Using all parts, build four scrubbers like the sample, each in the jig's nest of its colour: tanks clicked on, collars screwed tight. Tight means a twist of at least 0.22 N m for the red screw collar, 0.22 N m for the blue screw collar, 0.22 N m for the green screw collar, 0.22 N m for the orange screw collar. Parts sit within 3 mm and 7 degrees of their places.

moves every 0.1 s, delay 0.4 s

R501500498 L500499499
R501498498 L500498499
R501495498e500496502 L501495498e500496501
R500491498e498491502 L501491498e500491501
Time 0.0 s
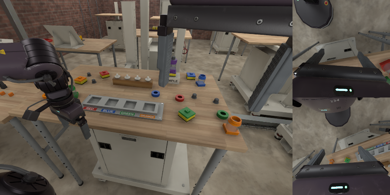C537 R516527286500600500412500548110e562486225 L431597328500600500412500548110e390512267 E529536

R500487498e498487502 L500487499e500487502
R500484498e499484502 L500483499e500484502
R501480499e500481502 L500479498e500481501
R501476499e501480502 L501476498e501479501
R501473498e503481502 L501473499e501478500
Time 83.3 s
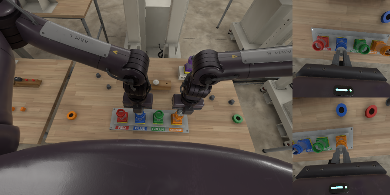C563 R536642304500600500600500496011e600542291 L488641305500600500600500496010e423538310 E502562

R499500499
L499500499
hold
R500500499500500500518 L499501499500499500518
hold
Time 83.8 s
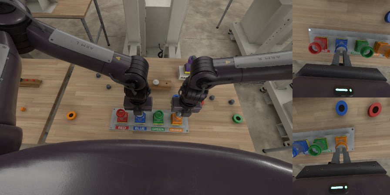C563 R535645304500600500600500496011e600543291 L488645305500600500600500495010e424540311 E502562

L499500499500500500500
hold
hold
hold
R499497499 L500498498
R499489499 L499491499
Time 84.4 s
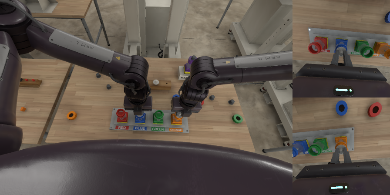C563 R536646304500600500600500496027e600544291 L488645305500600500600500496028e424540311 E502562

R501481499e502488497 L498482501
R506477500e506485493 L493479506501500500500
R513478503 L486481512502500500509
R526489508 L477492522502500500500
R538503513500500500509 L469503531503500500500
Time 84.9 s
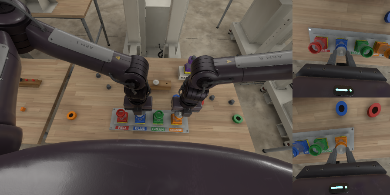C563 R535643304500600500600500496029e601541290 L488643305500600500600500496028e423538310 E502562

R546512516 L465510536503500500500e473500490
R549515516 L463512538504500500500e477501490
R549515515 L463513538504500500500e477504490
R549515515 L462513537504500499500e479505490
R549515516 L462512537504500499500e481512491
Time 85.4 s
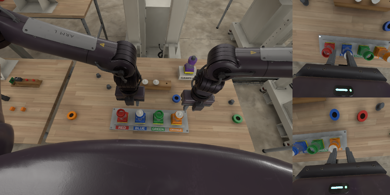C563 R549638309500600500600500496029e612539279 L477639317500600504600500496037e410535306 E502562

R548516516e507511487 L463512537504500500500e483516492
R548516516 L462513537504500500500
R549516516 L463512538504500500500
R549515516 L463512538504500500500e494515497
R548515515 L463512537504500500500e495517498
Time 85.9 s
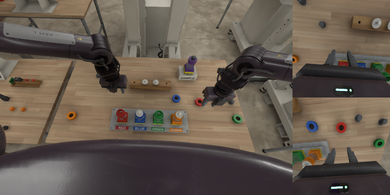C563 R577647318500600500600500496038e619544267 L456646339501599511600500496037e399539300 E502562

R545514514 L462513537504499500500e500512501
R541512514 L463512537504499500500
R533510510 L466512534504500500500
R525506509 L470509531504500499500
R517505504 L474508524503500500500
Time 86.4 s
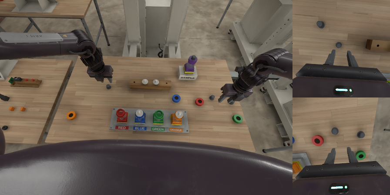C563 R604656327500600500600501496038e620547266 L436653360501598517600500496037e395546298 E502562

R510502502 L480505518503500500500
L487503512
L491502507
R499499499
hold
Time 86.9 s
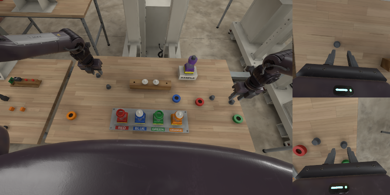C563 R619660332500600500600500496038e618549269 L419659377501597523600500496037e398550300 E502562

hold
hold
R501506498 L500506499
R502513498 L500514500
R502519498 L501520500
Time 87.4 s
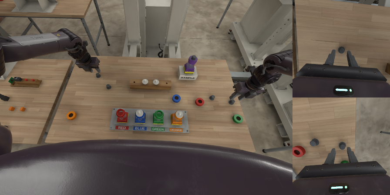C563 R620660332500600501600500496038e618549269 L417660380501597524600500496037e399551301 E502562

R501521499 L501521500
R500516499 L500516499
R499508499500500500500 L499508498
R499502498 L499502498
hold
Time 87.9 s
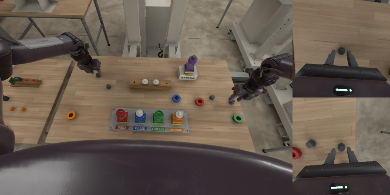C563 R621667332500600500600500496038e616553272 L417666380501597524600500496037e403557302 E502562

hold
R500499499500500500462 L500499498500500500462
hold
R499499499
hold
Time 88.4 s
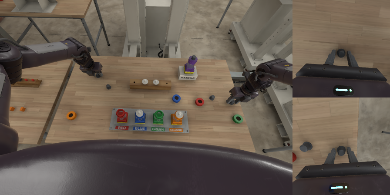C563 R621671332500600500600500496038e615554273 L417670380501597524600500496037e404558302 E502562

hold
hold
hold
hold
R497491498 L500492497
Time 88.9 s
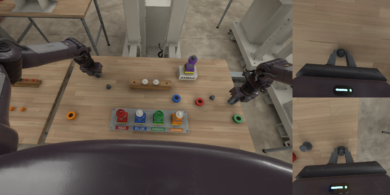C563 R621671332500600500600500496021e615554273 L417670380501597524600500496021e404558302 E502562

R493482497 L503483494
R483477493 L510478487
R472477489 L518477478
R462479486 L526480470
R455481484 L531483464e490487494
R453482484 L533486463e493488496
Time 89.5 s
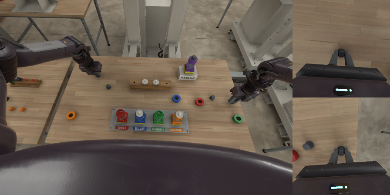C563 R617665331500600500600500496021e617551269 L419664378501597524600500496021e400554300 E502562

R452483484 L534486463
R452484483 L534486462
R452483483 L535485463
R452483483 L534486462
R452483484 L535485462
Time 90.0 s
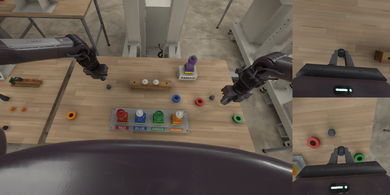C563 R597656324500600500600500496021e620547265 L435656362501597525600500496021e393546297 E502562

R452483484 L535485462
R452484483 L535486462e515494510
R452484483 L534486462e520494514
R452484484 L535486462e524494515
R456485484 L535486462e528496516
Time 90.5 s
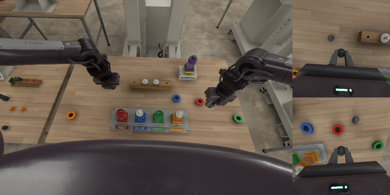C563 R570647316500600500600500496021e618546270 L454648342501597525600500496021e395544298 E502562

R460487486e475491528 L534486463
R468490488e477487524 L531486466
R475493490e481491519 L528488469e534492512
R483496493500500500500 L524491474e534485510
R490498495 L518494479e531482506
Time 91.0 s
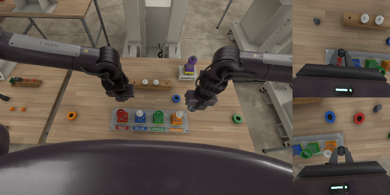C563 R543638307500600500600500496021e608543284 L475640319501597524600500496021e408541305 E502562

R495498498 L512495485e522486503
L507497491e513491501
hold
R499500499 L499500498
hold
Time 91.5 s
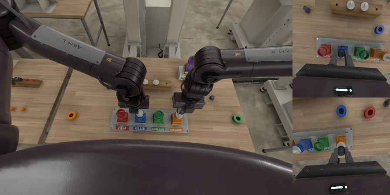C563 R535636304500600500600500496021e601541290 L487635307501597524600500496021e424534310 E502562

hold
hold
hold
R500504498 L500504498
R501508498 L500508497501500500500
